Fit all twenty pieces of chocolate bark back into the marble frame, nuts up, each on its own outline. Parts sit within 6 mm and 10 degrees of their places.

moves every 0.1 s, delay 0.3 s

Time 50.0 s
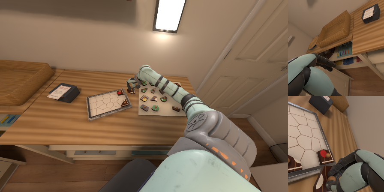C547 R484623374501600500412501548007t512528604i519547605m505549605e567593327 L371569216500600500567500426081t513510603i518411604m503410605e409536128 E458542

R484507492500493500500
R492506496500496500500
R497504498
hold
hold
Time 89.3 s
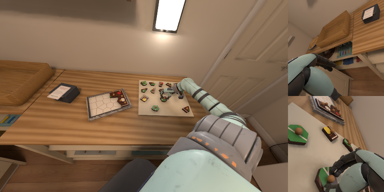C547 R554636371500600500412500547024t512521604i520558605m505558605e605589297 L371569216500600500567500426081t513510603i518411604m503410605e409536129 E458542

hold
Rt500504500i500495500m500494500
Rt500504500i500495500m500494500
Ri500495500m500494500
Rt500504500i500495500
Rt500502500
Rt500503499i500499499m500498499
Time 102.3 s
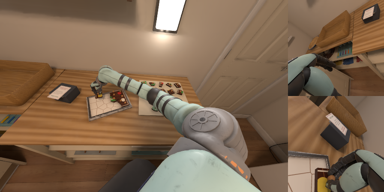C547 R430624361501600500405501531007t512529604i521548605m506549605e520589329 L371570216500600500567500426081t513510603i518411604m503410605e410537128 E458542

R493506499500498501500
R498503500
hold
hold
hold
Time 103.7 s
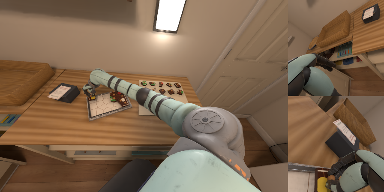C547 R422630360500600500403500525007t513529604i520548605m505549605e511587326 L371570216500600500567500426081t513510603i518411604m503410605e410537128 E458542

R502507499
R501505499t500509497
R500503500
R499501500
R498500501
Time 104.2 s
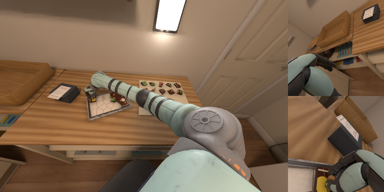C547 R422635360500600500403500525007t514529604i520548605m505548605e511589325 L371570216500600500567500426081t513510603i518411604m503410605e410537128 E458542

hold
R501499500
hold
hold
Rt501508498i499496499m500497499
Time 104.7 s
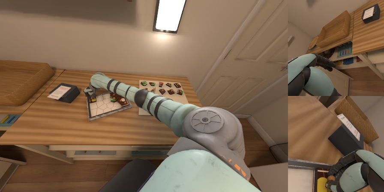C547 R421636360500600500403500525007t512528604i520547605m505548605e509588324 L371570216500600500567500426081t513510603i518411604m503410605e410537128 E458542

Rt500503500i500499500m500499500
Rt500499500i500501500m500501500
R502498500t500499500i500501500m500501500
Rt500498500i500502500m500502500
Rt500498500i500503500m500503500
Rt500494500i500508500m500507500
Rt500493500
Rt501496500
Rm501502500
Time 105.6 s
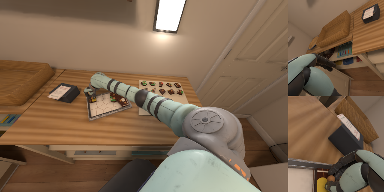C547 R421635360500600500403500525013t512526605i520551605m505551605e510588324 L371570216500600500567500426081t513510603i518411604m503410605e410537128 E458542

R501498500i500501500
R501494500
R502488499m500501500
R504481500
R507477502500501500500
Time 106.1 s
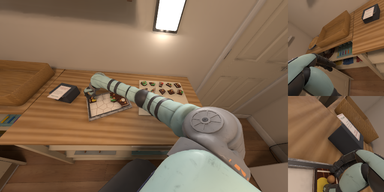C547 R421635360500600500403500525024t513521605i520557605m506557605e510588324 L371570216500600500567500426081t513510603i518411604m503410605e410537128 E458542

R515477506
R525480511500501500500
R535487516500502500500
R543492519500503500500
R548496519499503500500
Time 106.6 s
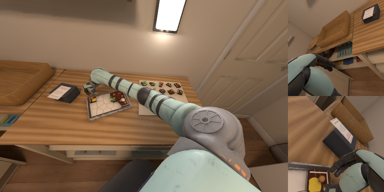C547 R426625362500600500404500526025t513521605i520557605m505558605e517587329 L371570216500600500567500426081t513510603i518411604m503410605e410537128 E458542

R550498519499503500500
R551499519500504500500
R551499519500504500500
R551499518499503500500
R552499517499503499500
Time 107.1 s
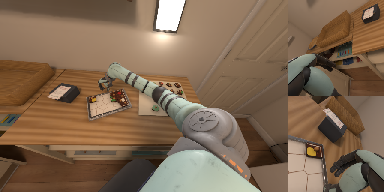C547 R450623372500600501405499532025t513521605i520557605m505558605e539589333 L371570215500600500567500426081t513510603i518411604m503410605e410537128 E458542

R552499516500503499500e536499497
R552499515500503500500e535499495
R552499514500504500500
R552499513500504500500
R552499512499503499500
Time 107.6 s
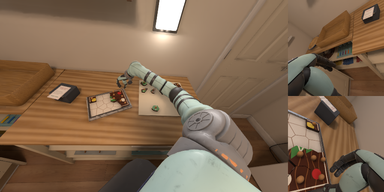C547 R478622382500600501407499538025t513521605i520557605m505558605e560588332 L371569215500600500567500425081t513510603i518411604m503410605e410537128 E458542

R552499511499503499500
R553499510500503500500
R553499509500503500500
R553499508500504499500
R552499507500504499500e522496487
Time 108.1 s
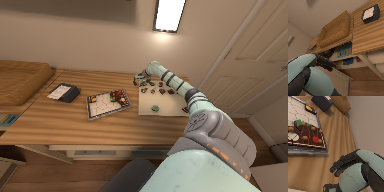C547 R506622389499600500410500544025t513521605i520557605m505558605e579584326 L371569216500600500567500425081t513510603i518411604m503410605e409537128 E458542

R552499506500503500500
R553500505500503500500
R554499504500504499500
R553498504500504499500
R553499503500503499500
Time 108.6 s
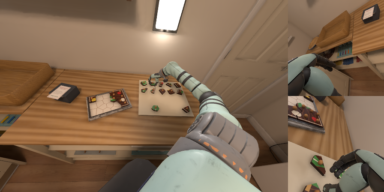C547 R535622393499600500413499549025t513521605i520557605m505558605e592581319 L371569216500600500567500425081t513510603i518411604m503410605e409536128 E458542

R553499502500503500500
R553500501500504500500
R553502500500504499500
R550504499500503499500
R545506498500503499500
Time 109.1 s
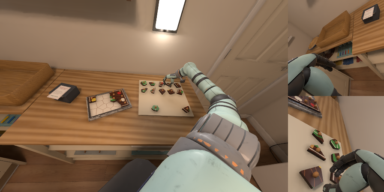C547 R565622395499600501417499555025t513521605i520557605m505558605e600578313 L371569216500600500567500425081t513510603i518411604m503410605e409536128 E458542

R535510498
R526512498500502499500
R516511499
R508509499
hold
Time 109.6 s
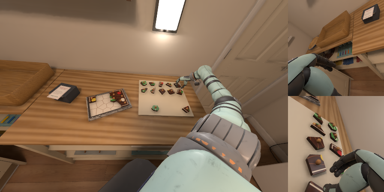C547 R589627395499600501419499559025t513521605i520557605m505558605e600579312 L371569216500600500567500426081t513510603i518411604m503410605e409536129 E458542

hold
R500498499
hold
hold
hold
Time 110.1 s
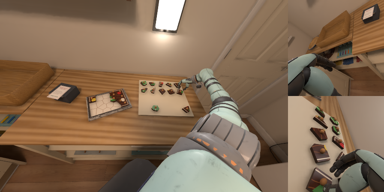C547 R592630395500600500420500560025t513521605i520557605m505558605e599580312 L371569216500600500567500426081t513510603i518411604m503410605e409536129 E458542

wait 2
R499498498
hold
R500498499
hold
R501501499
R501507498
R500510497
R500510498
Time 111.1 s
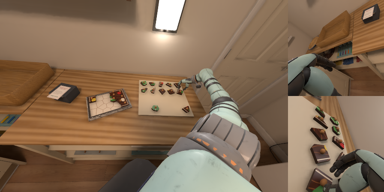C547 R592630395500600500420500560025t513521605i520557605m505558605e599580312 L371569216500600500567500426081t513510603i518411604m503410605e409536129 E458542

R500507499
R501505499
R501502499
R500500499
hold
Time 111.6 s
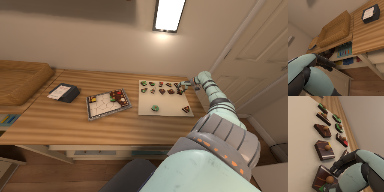C547 R592636394500600500420500560025t513521605i520557605m505558605e598582313 L371569216500600500567500426081t513510603i518411604m503410605e409536129 E458542

hold
Rt500505500i500495500m500495500
hold
Ri500494500m500495500
Rt500505500i500494500m500495500
Rt500505500i500494500m500495500
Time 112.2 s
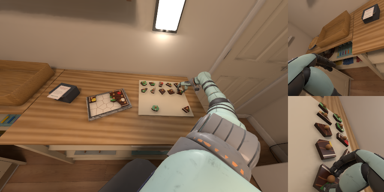C547 R592636395500600500420500560020t513522605i520554606m505555605e597583313 L371569216500600500567500426081t513510603i518411604m503410605e409536129 E458542

Rm500495500
Rt500506500i500499500m500501500
Rt500504499i499497499m500498499
Rt501508497i499496498m500497498
Rt501510496i499493497m500494497
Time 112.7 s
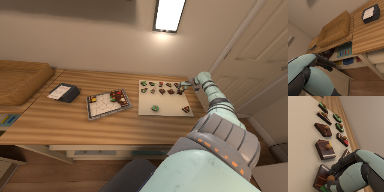C547 R592636395500600501420500560010t513527605i520549606m505551606e598583313 L371569216500600500567500426081t513510603i518411604m503410605e409536129 E458542

R501497499
R500492499t501510497i499493498m499494498
R499483500
R497476499500501500500
R490473500
R480476501499502501500
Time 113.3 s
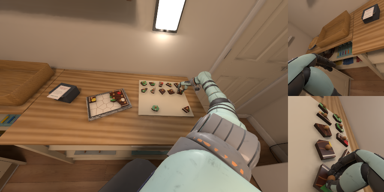C547 R592634394500600500420500560007t513529604i521547605m505549605e599581312 L371569216500600500567500426081t513510603i518411604m503410605e409536128 E458542

R468481502500504501500
R458488503500506500500
R452493503500506500500
R449496502500506501500
R447497501500507501500
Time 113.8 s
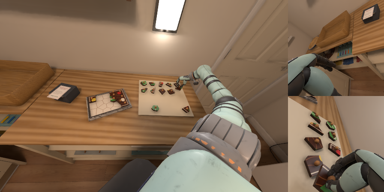C547 R581623396500600500423500564006t513529604i521546605m505549605e602577311 L371569216500600500567500426081t513510603i518411604m503410605e409536129 E458542

R446497500501507501500
R446497498501506501500
R446498497500506501500
R446498497500507500500
R447498496500507500500
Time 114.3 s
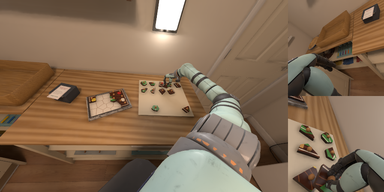C547 R552622397500600500432500573006t513529604i521546605m505549605e598576316 L371569216500600500567500426081t513510603i518411604m503410605e409536128 E458542

R447498494501507501500e475511515
R447498492501507501500e472515514
R447497491500506501500e469514514
R447498490500506501500e466514514
R448498489500507500500e463514512
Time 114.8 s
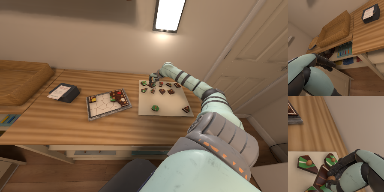C547 R522623395500600500442500582006t513529604i521546605m505549605e585580324 L371569216500600500567500426081t513510603i518411604m503410605e409536128 E458542

R448498488501507500500
R448497487501507501500
R449498485500506501500
R449498484500506500500
R450498483500507500500
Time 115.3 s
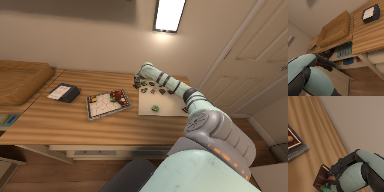C547 R493623389500600500454500589006t513529604i521546605m505549605e565588331 L371569216500600500567500426081t513510603i518411604m503410605e409536128 E458542

R450498482500507500500
R450499481500507500500
R453501480501506501500
R457503481501505501500
R463505483500505500500
